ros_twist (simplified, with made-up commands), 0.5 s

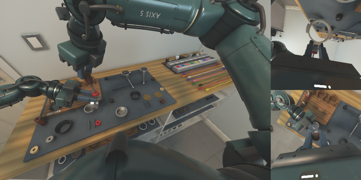R 398 124 282, 28 41 -87, 84 -54 2, 23. L 401 132 151, 0 -90 -43, 100 0 1, 20. Base. Camera 111 -12 457, 71 -10 -70, -14 -99 0

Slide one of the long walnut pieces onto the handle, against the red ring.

right_twist: {linear: {x: 0.000, y: -0.001, z: -0.096}, angular: {x: 0.00, y: -0.02, z: -0.02}}
right_gripper: {position: 0.039}
left_twist: {linear: {x: 0.000, y: 0.000, z: 0.000}, angular: {x: 0.00, y: 0.00, z: 0.00}}
left_gripper: {position: 0.000}
cmd_vel: {linear: {x: 0.000, y: 0.000}, angular: {z: 0.000}}
